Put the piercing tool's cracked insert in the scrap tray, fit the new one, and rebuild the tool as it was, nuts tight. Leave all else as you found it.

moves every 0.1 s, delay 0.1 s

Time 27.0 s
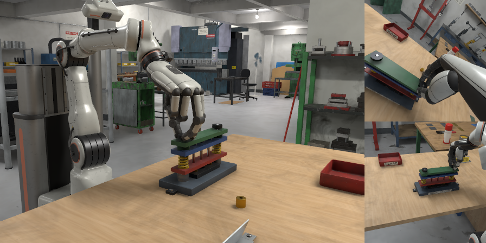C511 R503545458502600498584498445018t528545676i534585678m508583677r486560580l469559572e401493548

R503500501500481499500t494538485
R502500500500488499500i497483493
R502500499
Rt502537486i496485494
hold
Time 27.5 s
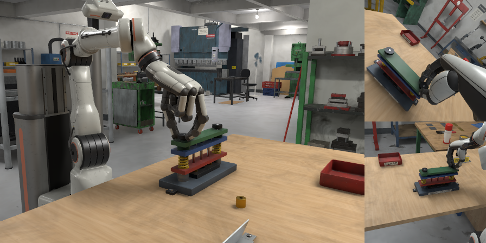C511 R503546458503600498593497464019t519544676i535583677m508585677r486561580l469559572e405492547

Rt502528490i497489496m500489495
Rt501510498i499496499m500496499
Rt500499500i500501500m500501500
Rt500499500
Rt500499500i500502500m500502500
Rt500500499i500503500m500503500
Rt500497499i500508500m500506500r500499502l500499502
Rt502492499i500513500m501512500r500498506
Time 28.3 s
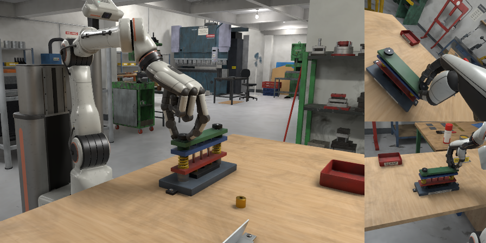C511 R504546458503600499593497464026t519539676i535586677m508588677r486561580l469559572e405492547

Rt503489500i499514501m501512501r500498505l501497507
Rt502493501r500498509l501498505
Rt501498500l502497505
Rt500501500r500499507l501499506
R501500500501500502500m500501500r500500503
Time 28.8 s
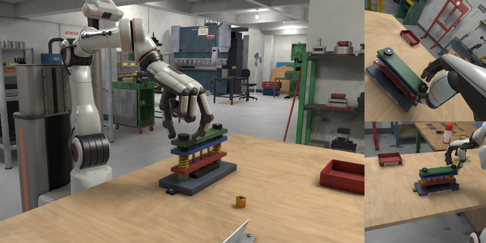C511 R504546458503600499593497464049t521530676i534601678m509601678r486557590l470555580e405492547

R504502498504501509500r500500503
R509504496507501516500l500500502
R510504495505501513500l500500501
R508502495
R505500491
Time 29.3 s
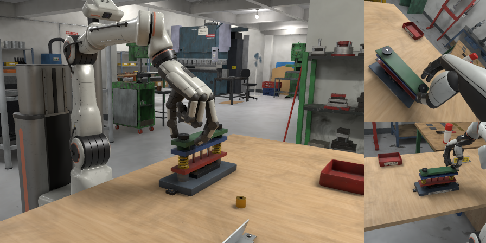C511 R506547457486599505592515463050t521530676i534601678m509602678r486557594l470555585e412489537

R506500485t500504500
R510500484t500507500
R514499489t500511500
R517499496t502515499
R517499504t506516499
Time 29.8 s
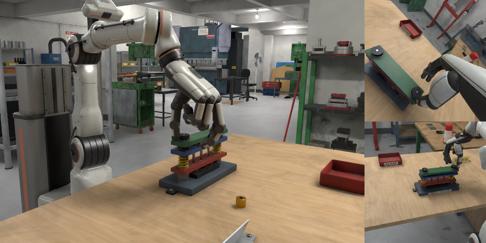C511 R510547451486599505592515463058t516522677i534601678m509602678r486557594l470555585e417489531

R514499512t510514499
R509500517t511507499
R501500520t513501500
R493500517t508495501
R487499511t504493501
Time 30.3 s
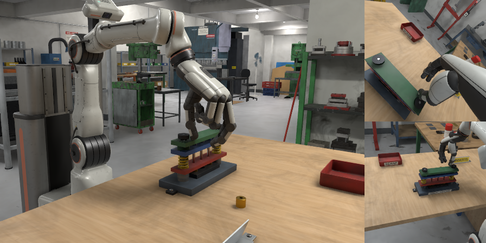C511 R516547456485599505592516464038t524542675i534601678m509602678r486557594l470555585e418489531

R484500504t500492502
R484500496t497491502
R486499490t495492501
R492499485t491492501
R498500482t488496500
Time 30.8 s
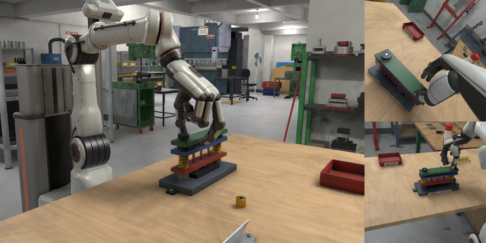C511 R509547458486599506592515463048t532532677i534601678m509602678r486557594l470555585e413489535

R506500483t487503499
R511499486t489510498
R516499494t495514498
R518499502t501515498
R515499510t506514499
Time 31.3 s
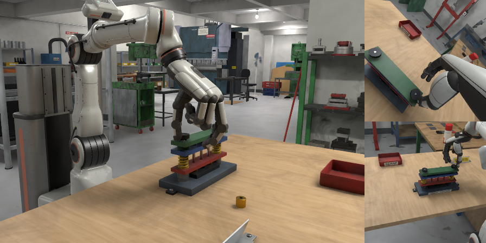C511 R512547451486599505592515463055t511525676i534601678m509602678r486557594l470555585e419489529

R509500516t509510500
R502500519t512505501
R494501519t514498502
R487500513t511492502
R483500505t506488502
